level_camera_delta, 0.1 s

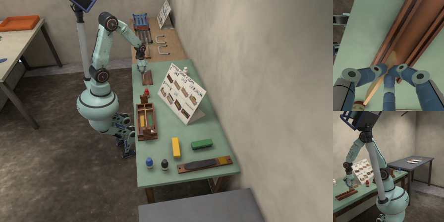R -215 1045 1464, 2 100 2, 99 -2 13, 0, tips 0 -11 146, 5 4 145, -5 4 146. Base. Camera 1139, 0 73 69, 100 1 0

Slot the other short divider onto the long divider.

R524454477507511490541t500531478i466479466m533479465 B500500500
